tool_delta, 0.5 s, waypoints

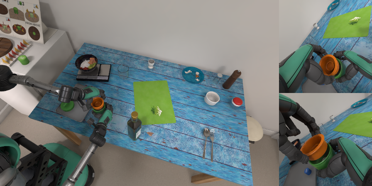R -211 832 436, -55 41 73, 79 -2 62, 65, tips 15 3 125, 21 83 126, 4 84 125, -12 85 121, -28 88 110. L -213 756 430, 2 100 1, -67 2 -75, 67, tips 15 -6 124, 24 -88 125, 6 -88 125, -10 -43 56, -22 -42 51. Base. Camera 923, 3 84 55, 100 -3 0

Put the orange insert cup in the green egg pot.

R500500500500500500485t500521500i500487499m501493499r500497500l500501500 L500501522502501500485t500491500i499504500m500504500r500500500l500500500 B500500500
